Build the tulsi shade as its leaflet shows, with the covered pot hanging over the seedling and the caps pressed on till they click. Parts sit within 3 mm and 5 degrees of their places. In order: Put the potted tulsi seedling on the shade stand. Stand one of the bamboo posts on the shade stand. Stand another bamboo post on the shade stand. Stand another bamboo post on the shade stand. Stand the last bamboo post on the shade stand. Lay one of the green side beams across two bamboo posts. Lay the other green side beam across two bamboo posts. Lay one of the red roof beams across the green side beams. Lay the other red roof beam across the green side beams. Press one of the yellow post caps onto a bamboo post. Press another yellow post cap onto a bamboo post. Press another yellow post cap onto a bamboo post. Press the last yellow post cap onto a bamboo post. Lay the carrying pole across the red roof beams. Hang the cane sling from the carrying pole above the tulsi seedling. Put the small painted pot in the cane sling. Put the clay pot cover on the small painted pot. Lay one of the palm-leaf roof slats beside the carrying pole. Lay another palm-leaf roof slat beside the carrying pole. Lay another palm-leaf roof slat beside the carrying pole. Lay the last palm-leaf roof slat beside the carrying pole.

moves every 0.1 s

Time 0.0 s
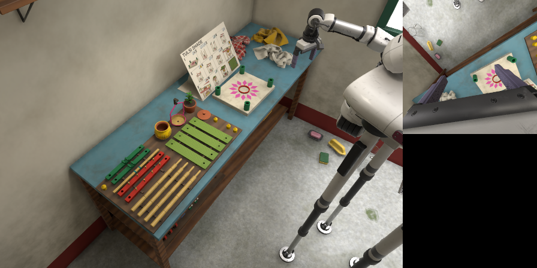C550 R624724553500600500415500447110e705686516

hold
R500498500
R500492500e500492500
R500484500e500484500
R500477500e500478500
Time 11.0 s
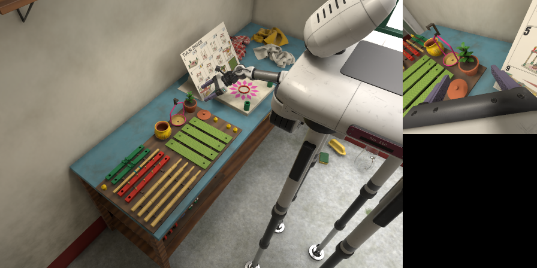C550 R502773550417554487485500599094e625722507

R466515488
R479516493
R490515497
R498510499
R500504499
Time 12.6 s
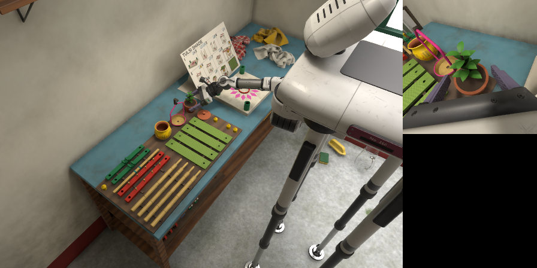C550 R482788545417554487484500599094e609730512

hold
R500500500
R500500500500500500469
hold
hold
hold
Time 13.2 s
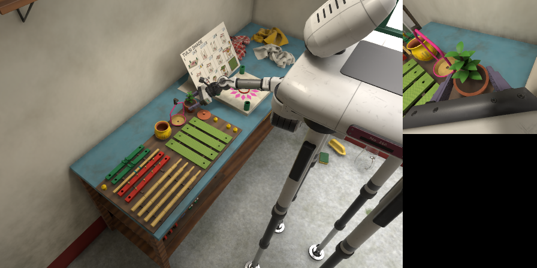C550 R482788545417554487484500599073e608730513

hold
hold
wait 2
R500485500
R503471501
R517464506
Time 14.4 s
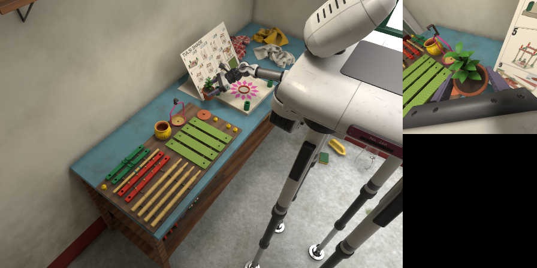C550 R510771554417554488486500599073e627722506

R563493523500501500500
R562496526
R561500530500501500500
R560503533
R557505535500501500500e500499501
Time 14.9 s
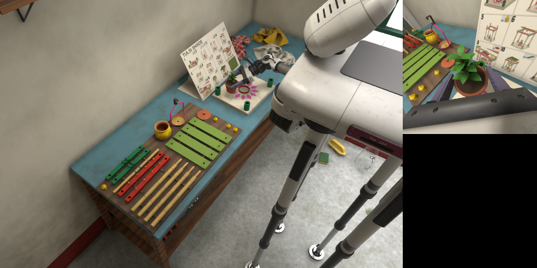C550 R542770569416554489488500599073e637723498

R552508536500501500500
R543511531500502500500
R533515524
R520517514
R509517507
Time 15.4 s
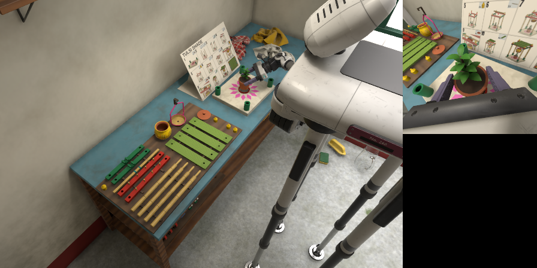C550 R560777581416553491489501599073e632724501

R502512502
R500505501
R500502500
hold
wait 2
R501500500
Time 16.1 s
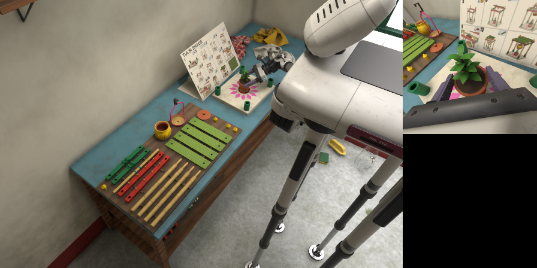C550 R560779582416554491489501599073e631726501

R501502500
R500504500
R500504500500500501500
R500504500
R501504500
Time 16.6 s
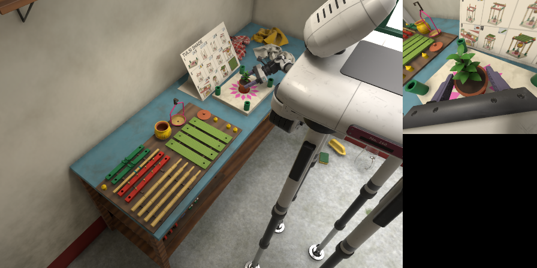C550 R560781582416553491489500599073e630727501

R500503500
hold
hold
R500502500500500500521
hold
hold
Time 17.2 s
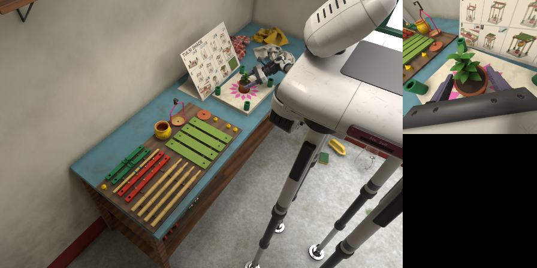C550 R560782581416553490489501599082e630728501

hold
hold
hold
R507495501
R519488502
R530481502
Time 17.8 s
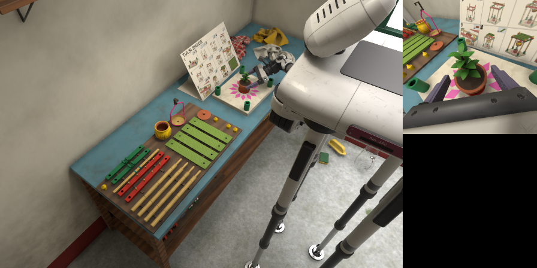C550 R563780582416553491489501599094e631726501

R535477501
R533472491500497499460
R527468471501494498460
R514470453502491497460e537481470
R498476444502489497500e534482467
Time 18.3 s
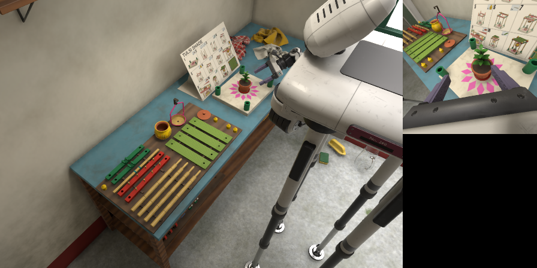C550 R577767575417555487484500599094e644718492

R479486444501488496460
R462500450501489496460
R452509455502490496467
R448512458502491497500
R448511458501491497500
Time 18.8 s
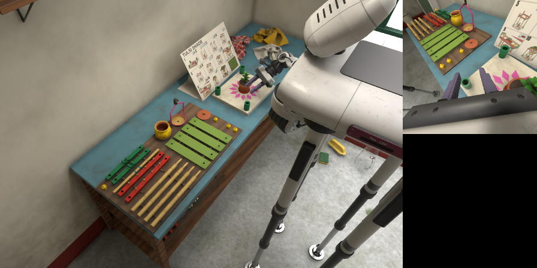C550 R560765547426562474465497594036e650716485

R448512458501491496500
R449512458502491496500
R449511459502491496500
R450511459502492496500e481495524
R450512459502492496500e477494527
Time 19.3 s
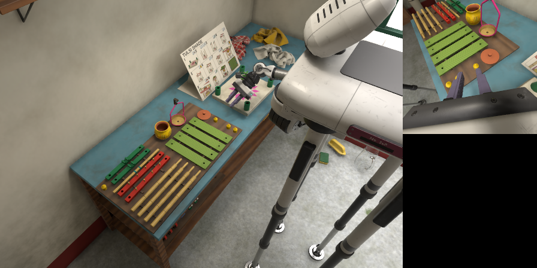C550 R535771527435567465451498587028e644715494

R450512459502492496500
R450511459502491497500
R451511459502491496500
R451512459502492496500
R451511459501492496500
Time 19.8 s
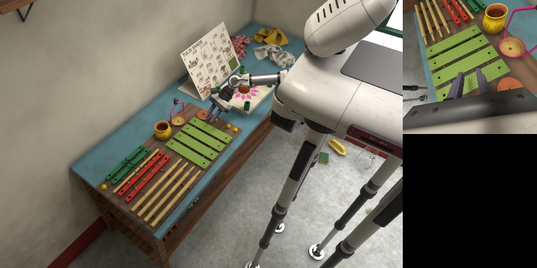C550 R507778503447574458437499578028e624713510

R452511458501492497500
R457509453502493497500
R465506446501494498500
R474502441501495499500
R481500438500496500500e461499509
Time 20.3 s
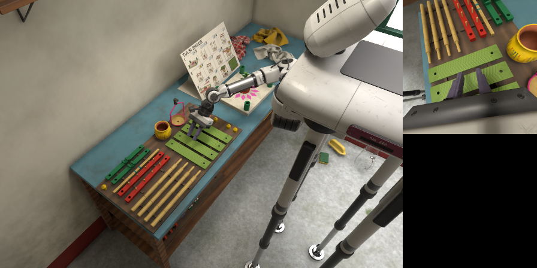C550 R487782480456577454428501570028e597711521

R485499436500497500500e461502506
R485498436500497500500e458506504
R485497436500497500500e453509501
R485498436500497500500e451516497
R485498436500497500500
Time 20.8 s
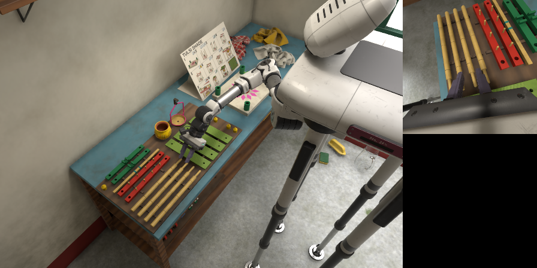C550 R478781443459578452424500565028e574715523

R485498436500497500500
R485498436500497500500
R485499437500497500500
R486500442
R488501449500498500500
